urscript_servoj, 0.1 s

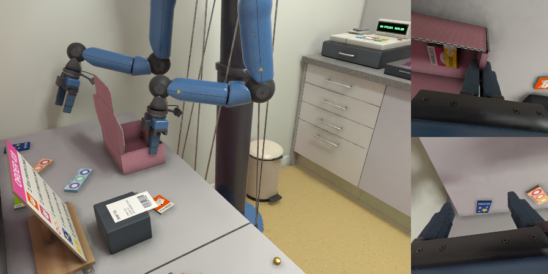R joints 29 -1 108 12 -85 -27, 478 -380 131, 42 0 -91, 0 100 0, 94. L joints -38 -17 115 -6 -87 30, 325 56 69, 21 -3 -98, 13 99 0, 9. Torso joints 775. Base. Camera 769 899 608, -56 -69 -46, -78 63 0
servoj([0.4984, -0.0176, 1.8850, 0.2087, -1.4822, -0.4788]) # right
rq_move(0) # right
servoj([-0.6552, -0.2956, 1.9993, -0.1048, -1.5155, 0.5169]) # left
rq_move(229) # left
set_torso([0.775])
set_base([0.000, 0.000, 0.0000])

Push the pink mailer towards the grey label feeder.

servoj([0.4984, -0.0166, 1.8839, 0.2084, -1.4823, -0.4787]) # right
servoj([-0.5497, -0.3214, 2.0152, -0.0881, -1.4966, 0.4149]) # left
rq_move(234) # left
set_base([0.000, 0.000, 0.0001])
